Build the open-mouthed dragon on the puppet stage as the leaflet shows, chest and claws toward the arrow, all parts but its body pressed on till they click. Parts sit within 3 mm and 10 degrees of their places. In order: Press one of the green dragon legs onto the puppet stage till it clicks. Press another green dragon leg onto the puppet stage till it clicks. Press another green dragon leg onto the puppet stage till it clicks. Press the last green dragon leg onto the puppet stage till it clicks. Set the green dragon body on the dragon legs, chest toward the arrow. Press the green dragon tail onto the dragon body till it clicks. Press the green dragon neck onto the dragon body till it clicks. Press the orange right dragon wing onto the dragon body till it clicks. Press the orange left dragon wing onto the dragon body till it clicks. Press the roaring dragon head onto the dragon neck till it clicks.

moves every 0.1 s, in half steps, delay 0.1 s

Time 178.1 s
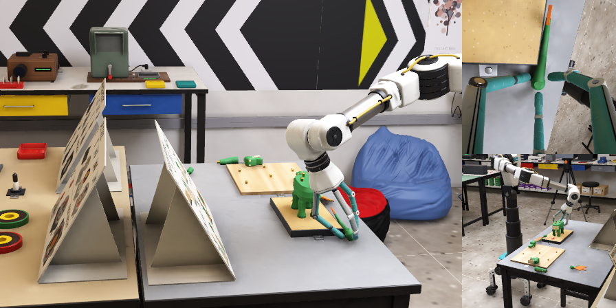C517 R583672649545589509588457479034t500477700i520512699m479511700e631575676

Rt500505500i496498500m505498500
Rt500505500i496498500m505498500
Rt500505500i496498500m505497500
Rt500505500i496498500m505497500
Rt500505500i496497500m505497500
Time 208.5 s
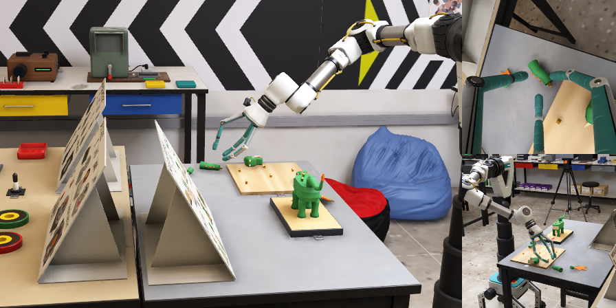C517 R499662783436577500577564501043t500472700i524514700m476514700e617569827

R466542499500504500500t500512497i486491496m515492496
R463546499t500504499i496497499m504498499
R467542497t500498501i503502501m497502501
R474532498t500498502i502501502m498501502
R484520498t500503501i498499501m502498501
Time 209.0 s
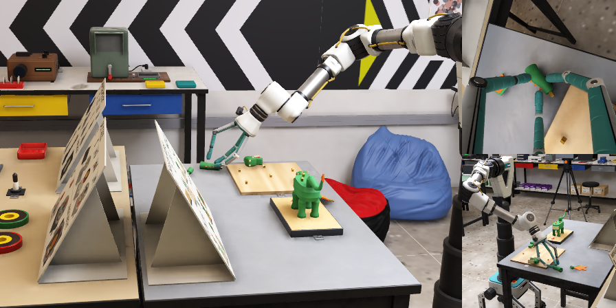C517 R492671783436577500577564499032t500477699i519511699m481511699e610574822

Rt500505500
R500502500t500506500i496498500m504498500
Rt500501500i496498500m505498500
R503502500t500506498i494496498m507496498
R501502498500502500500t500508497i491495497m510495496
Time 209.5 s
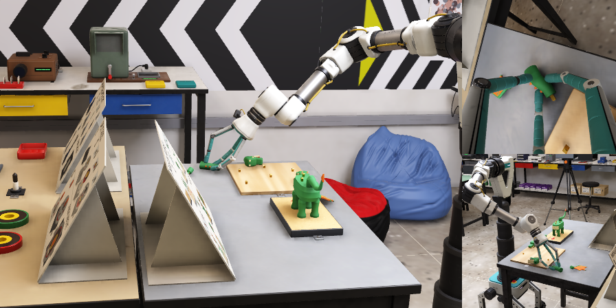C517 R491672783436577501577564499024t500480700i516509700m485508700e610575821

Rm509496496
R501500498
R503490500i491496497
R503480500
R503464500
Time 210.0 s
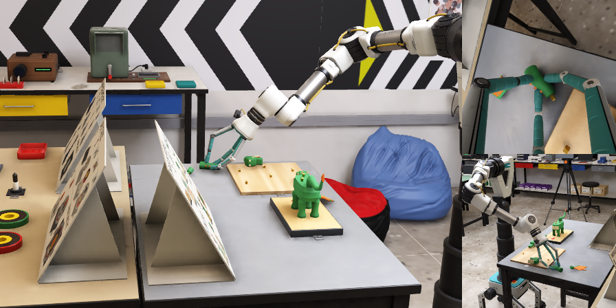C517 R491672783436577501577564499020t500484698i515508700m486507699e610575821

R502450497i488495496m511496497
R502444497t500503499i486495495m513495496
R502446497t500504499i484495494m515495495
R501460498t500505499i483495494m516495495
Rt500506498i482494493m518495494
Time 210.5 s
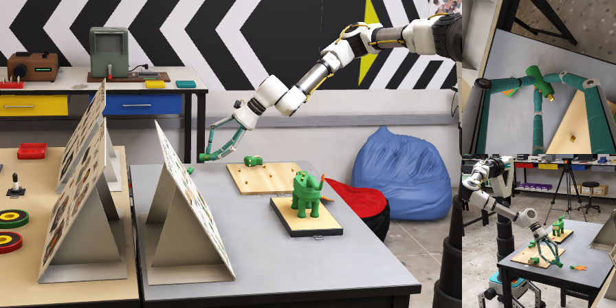C517 R491663783436577501577564499017t500487698i515507699m486506699e611571823

Rt500507498i480494493m519494493
Ri478493491m521494492
Rt500507498i477492491m523493492
Rt500508497i475492490m525493490
R504486498t500509497i474491490m526492490
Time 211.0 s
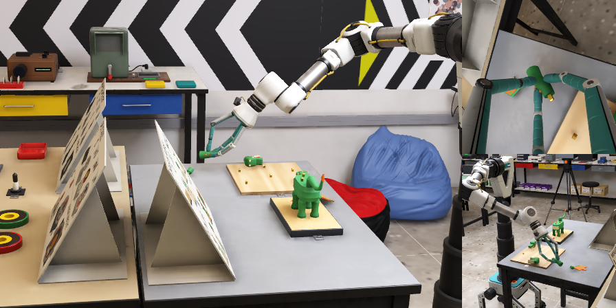C517 R491662783436577501577564499015t500489697i514507699m486506699e611570823

R504466498t500509497i472491489m528492489
R504432498t500509497i470490488m529492488
R502398497t500510497i469490487m531491487e518460516
R502370497t500511496i467489485m533491486e521452519
R502356497i466488484m534490485e518452516
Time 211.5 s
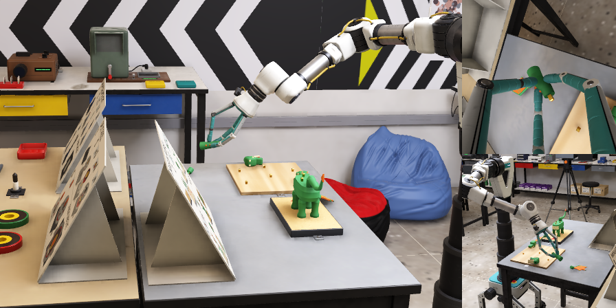C517 R491651783436577501577564499014t500491697i514508699m486506699e613567825

R502348497t500511496i464487483m536489484e521454516
R504346498t500511496i463486482m538489483
R504344498t500512496i461486481m539488482
R504344498t500512495i459485479m541488480
R502346497t500513495i458484478m542487479
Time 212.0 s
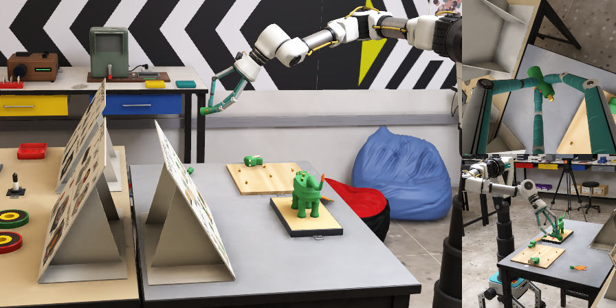C517 R491621783436577501576564499013t500492696i514508699m487506699e617558828

R502350497i457484478m544487478
R502366497i458485478m543487478
R504392498t500512496i459486479m542488479
R504426498t500511496m542489479
R504458498i458486479
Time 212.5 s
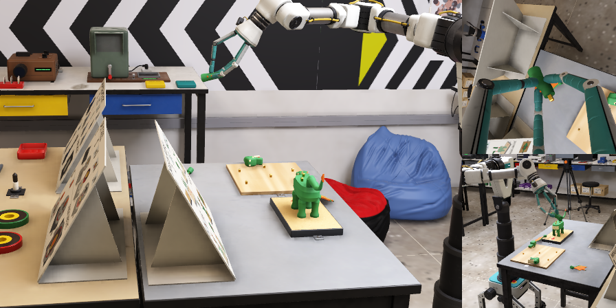C517 R491595783436577501577564499012t500492696i514508699m487506699e617552827

Rt500510497
Rm542489479
Rt500509497i458487479m543490479
hold
Rt500508497 B500500501
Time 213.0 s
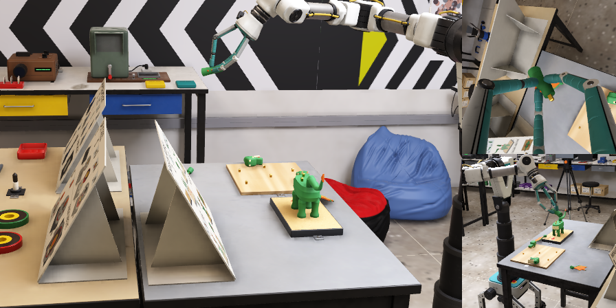C517 R491592783436577501577564499013t500492696i514508699m487507699e616551827

Rm543490479 B502499508
R502496497t500507498i458488479m543491479 B506498521
B510496535
Rt500506498i457488479 B513495549
B516495560
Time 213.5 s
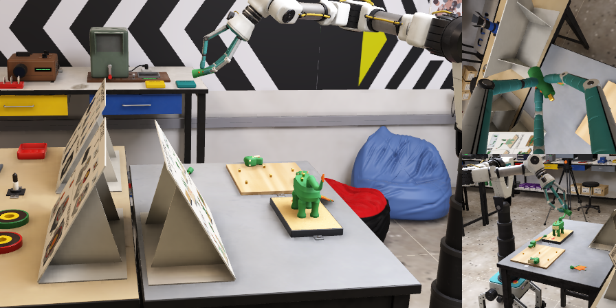C517 R479592765436577495576564506013t500492696i514508699m487507699e600551821

B519495568
Ri457489478 B520494573
Rt500505498 B520494574
Rt500505499i456489478 B520494571
B518495565
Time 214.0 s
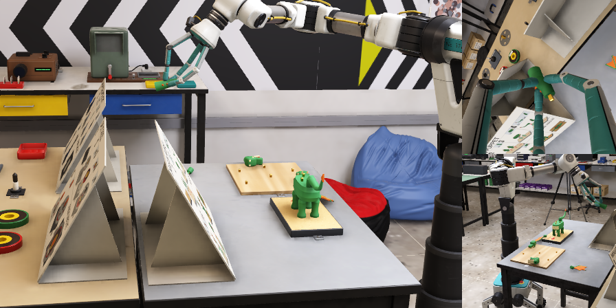C517 R459592717439577480573564524013t500492696i514508699m487507699e567551802

B515495557
B512496545
B509497531
B504499515
hold
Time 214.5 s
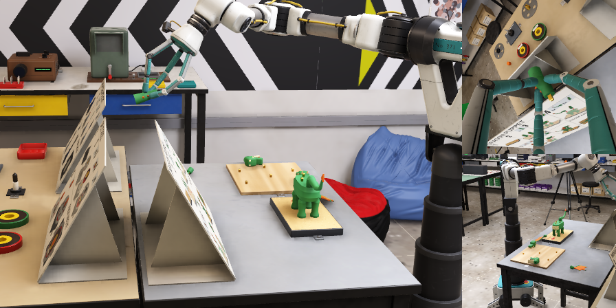C517 R451592680443577470568564536013t500492697i514508699m487507699e540551779

hold
hold
hold
hold
Rt500505499
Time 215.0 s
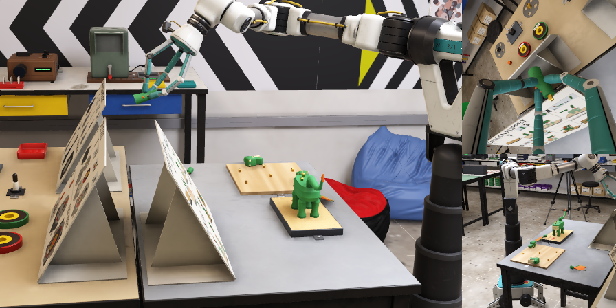C517 R452592680443577470568564536013t500492697i514508699m487507699e540551779

hold
hold
R524496501503500492500
R549494505506498482500
R585490507511496468500
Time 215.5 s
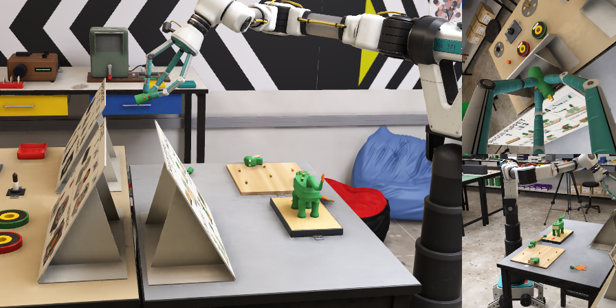C517 R453592680445578471569562536013t500492697i514508699m487507699e541551779

R613490510514496458500
R633490510517496448500
R643490511518496443500
R647492511519494442500t500504499
R649492513520494440500e495472484
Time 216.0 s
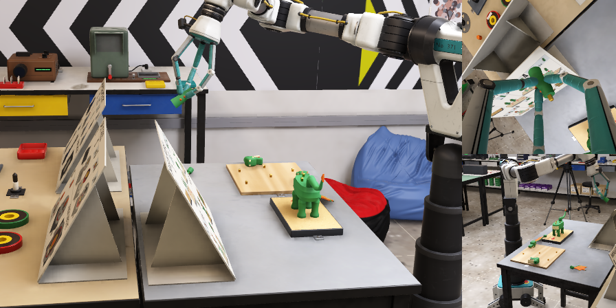C517 R481592683475595479584532544013t500492697i514508699m487507699e540547777

R648494514519494439500
R646494513519494439500
R646498513519494439500
R646504513519494439500
R644524512518494441500
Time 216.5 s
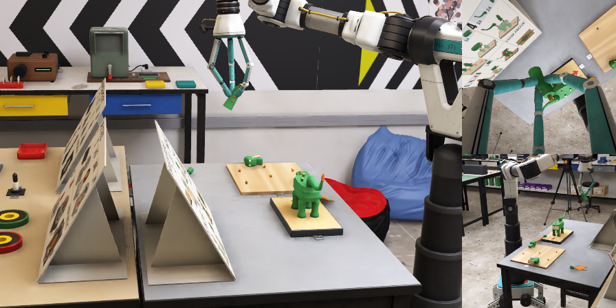C517 R512592687516598491587491549013t500491697i514508699m487507699e539543774

R637548511518494443500
R624580512516496449500e498526503
R608606510514496455500e500532507
R596624510510498460500e500536507
R587634508509498464500
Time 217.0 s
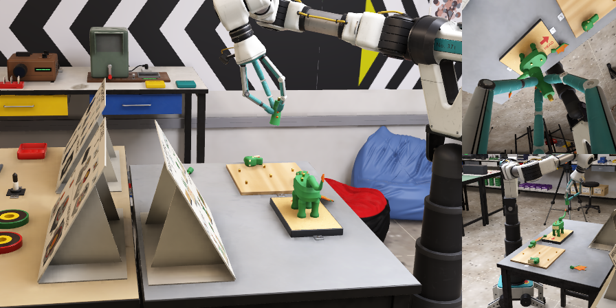C517 R536605689546589501578460549013t500491697i514508699m487507699e538546773

R581636506507498468500
R576630505507498470500
R565610507505498476500
R551584506503500482500
R532550504503500490500
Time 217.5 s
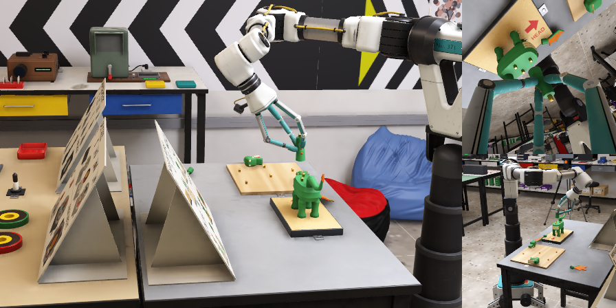C517 R553631691564576506565441547013t500491697i514508699m487507699e536556771

hold
R508506499
hold
hold
hold
hold
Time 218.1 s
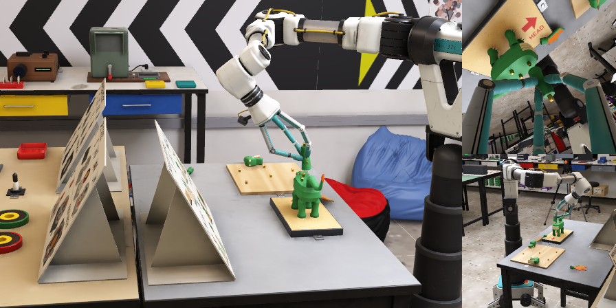C517 R555635691566575507564439547013t500491697i514508699m487507699e536558770

R503498500499500504500
R503498500497500508500
R503498500496500509500
R503498500497502510500
R503500500497502510500
R503500500497502510500
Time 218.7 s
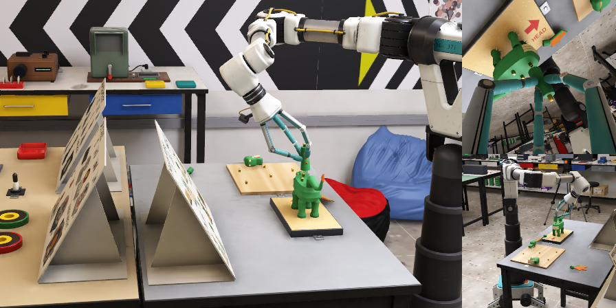C517 R554635691562578505568444547013t500491697i514508699m487507699e537557773

R504500501497500510500
R504500501496500509500
R504506501497500508500
R503510500
R503516500
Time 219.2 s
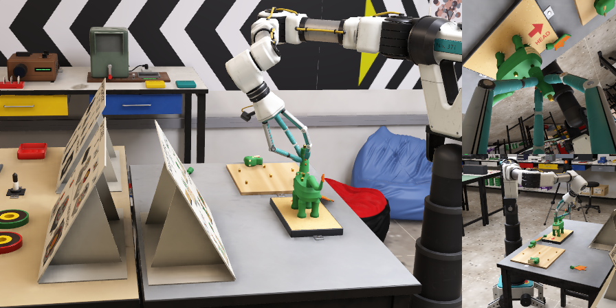C517 R554636691557582503571449548013t500491697i514508699m487507699e538557775

R503518500
hold
R503506500
hold
hold
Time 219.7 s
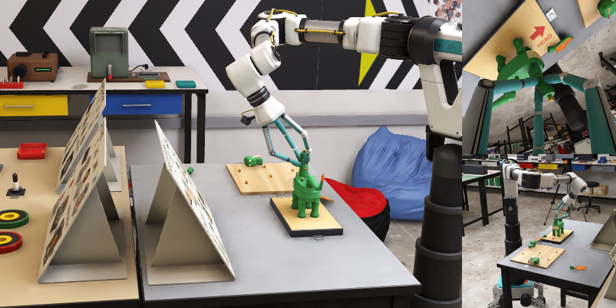C517 R554639691557582503571449548013t500491697i514508699m487507699e538558775

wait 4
R504498498
hold
hold
R504506498t500507497i451486473m549487473
R504514498i450485472m550487473e499496502
R504520498i452487474m548489475
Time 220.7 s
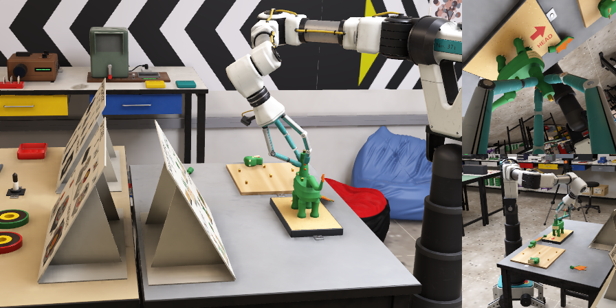C517 R554639691557582503571449548013t500492697i514508699m487507699e538558774

R504522498t500505499
R504514498
R504504501t500521489i461475479m540476478
R504494501
R506490502
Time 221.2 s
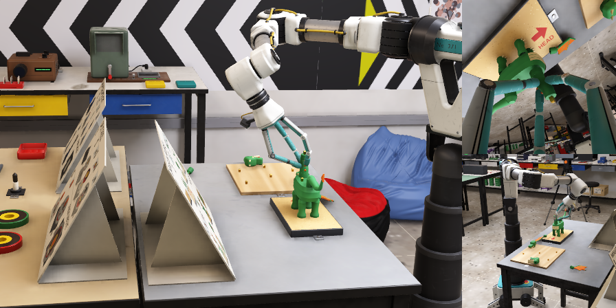C517 R554641691557582503571449549012t500495695i513510698m487508698e537558774

R504490501t500519491i460477478m540479478
Rt500510496i467482483m530491485
Rt500510498i467483483m531490485
Rt500476514i509507506m487517512
Rt500478514i506506506m489515512
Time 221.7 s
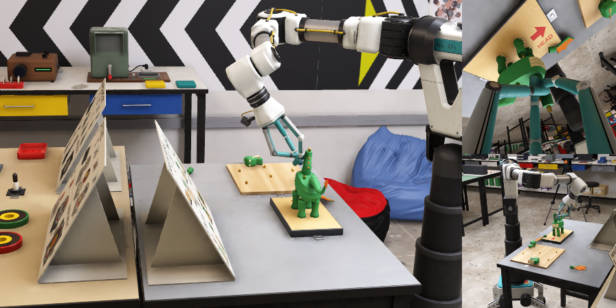C517 R554640691557582503571449548009t500514685i499498693m508486687e538557774

Rt500481513i507506507m488516512
Rt500481510i505506504m492515508
R504490498t500493505i490497496m506507501
R504478498t500488507i497501500m498512504
R503466500t500491505i492499497m502509502
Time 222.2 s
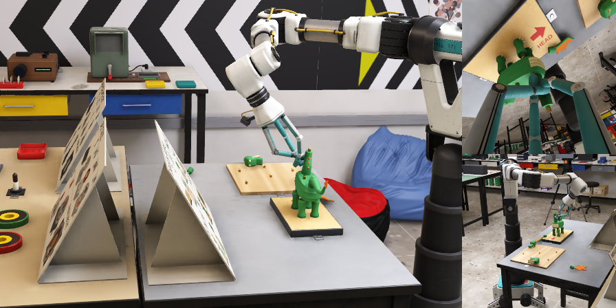C517 R554639691557582503571449548012t500515691i497496696m508485692e538557774

R504460501t500482509i505506503m490516507
R504458501
R504458501
R504458498i504505502
R503460500
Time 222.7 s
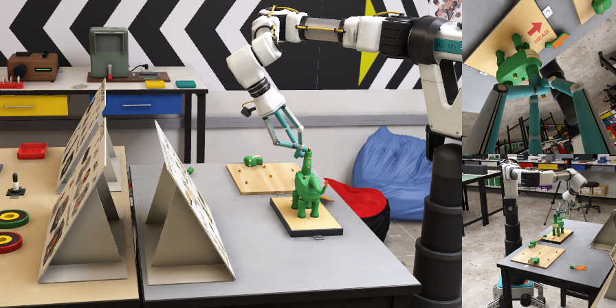C517 R554632691557582503571449548011t500515692i498496698m507485693e538556776

R503468500
hold
hold
Rt500489504
hold
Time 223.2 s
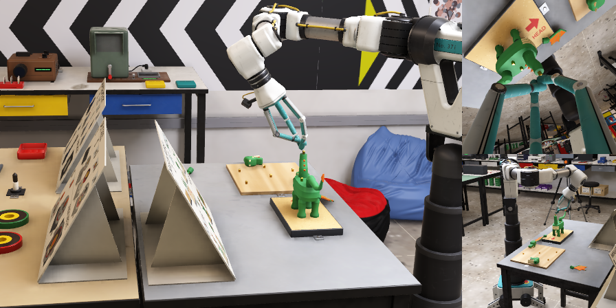C517 R554627691557582503571449548003t500509695i506498700m498492698e539555776

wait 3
R503482500t500487504i497504499m497508502
R503468500t500479504i504508499m490512502
R503456500t500471504i512513499m483516502
R504456498t500471504i513513500m483515501
R503466500m491510500
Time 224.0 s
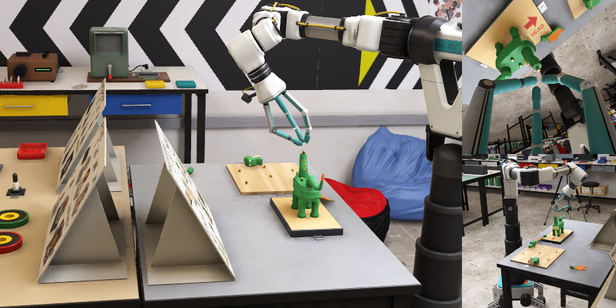C517 R554622691557582503571449548019t500484699i514508699m485505700e539554776

Rm497506500
Ri501501500
hold
hold
B500500499
B498501492
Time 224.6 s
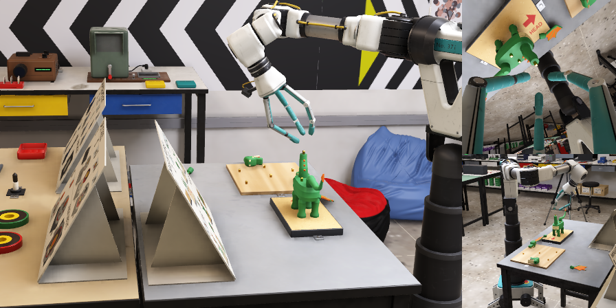C517 R554619691557582503571449548035t500476700i521512700m479512699e539553777

B495502479
B491503464
B487504451
B484505440
B482506432
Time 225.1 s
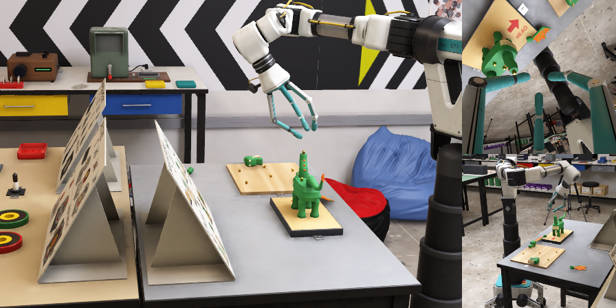C517 R560619708557582495577449538035t500476700i521512700m479512699e557553795

B482507427
B481507425
B482506428
B483505434
B486505443
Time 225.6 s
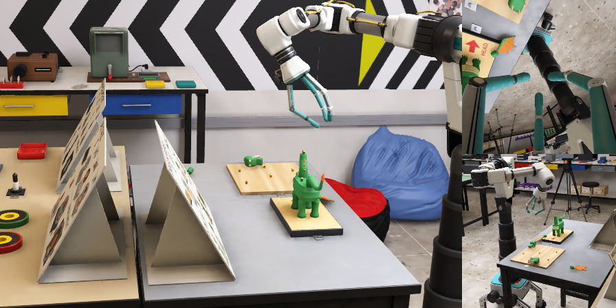C517 R577619737553582480585449516035t500476700i521512700m479512699e597553821

B489504455
B492503469
R501498496 B496501485
hold
hold
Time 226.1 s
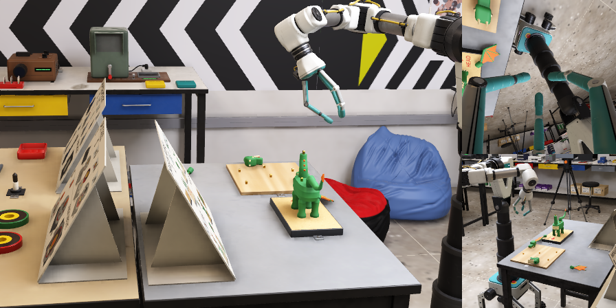C517 R585619746551582475586449508035t500476700i521512700m479512699e613553827

hold
hold
hold
hold
R496488482500496507500
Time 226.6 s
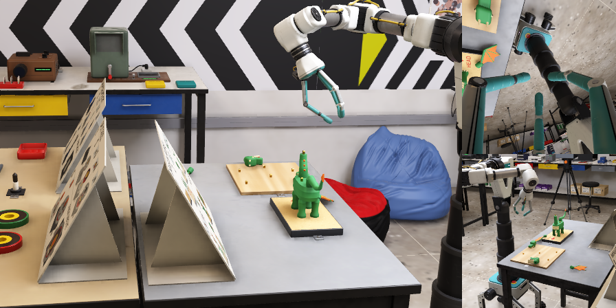C517 R585619746551582475586449508035t500476700i521512700m479512699e613553827

R488478463499490514500
R474464435497480523500
R462458408499472532500
R452460388498464539500
R449466376500460543500e417466424
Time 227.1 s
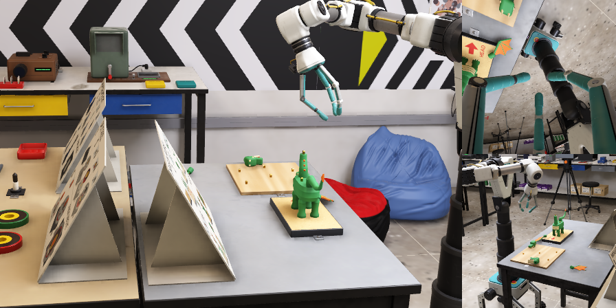C517 R578614734541589481591463521035t500476700i521512700m479512699e603550820

R445480370502458544500e412470411
R445492368503456545500e414472402
R446512369506456542500e416484393
R446530373507456540500e422494391
R453548384509460537500e432508395
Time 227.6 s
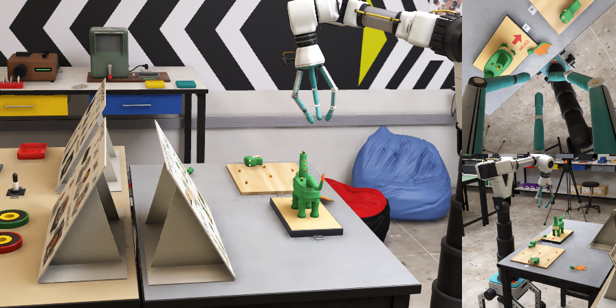C517 R565615709517598493587488547035t500476700i521512700m479512699e585544799

R457562397507464533500e444514405
R469558419508472526500e458518423
R476548442505478519500
R488530466
hold
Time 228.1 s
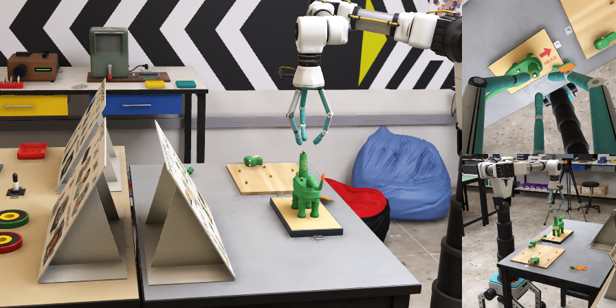C517 R557625694502600500578498563035t500476700i521512700m479512699e576546784

hold
hold
hold
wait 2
R501482498t500503499i497498499m503499499
R501468498t500507498i491495497m509495497
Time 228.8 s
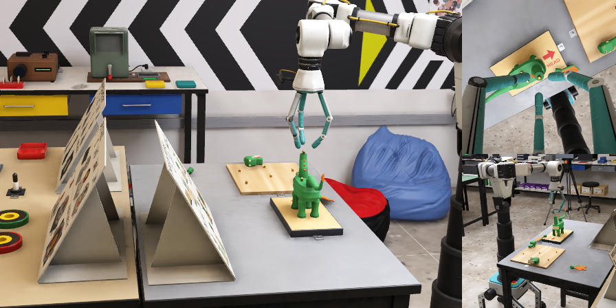C517 R556626693501600500577500564035t500476700i521512700m479512699e575547782

R501456498t500502499i497498499m502499499
R504456498t500498501i502501501m498501501
R502466497
hold
hold
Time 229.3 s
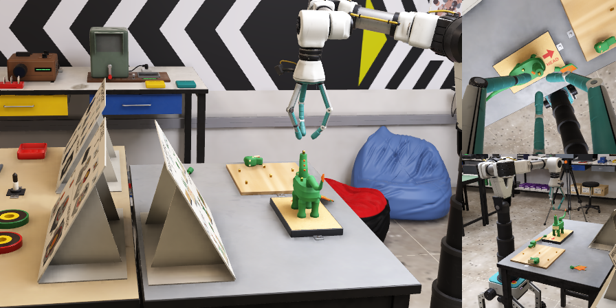C517 R556619693500600500577500564031t500478699i519511699m481511699e576544782

hold
hold
B499499500
B493496500
B482490500
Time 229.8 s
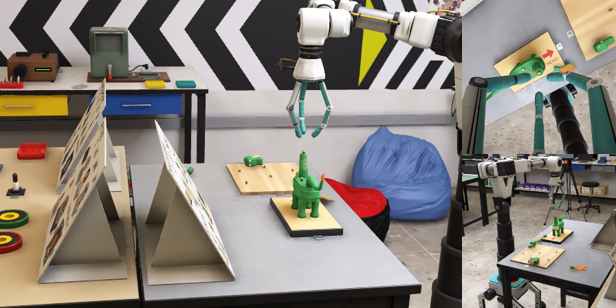C517 R556619693501600500577499564032t500477700i519511699m481511699e576544782

B470483500
B459477500
R507496508499500502500 B451473500
R504498505 B447471500
B447471501
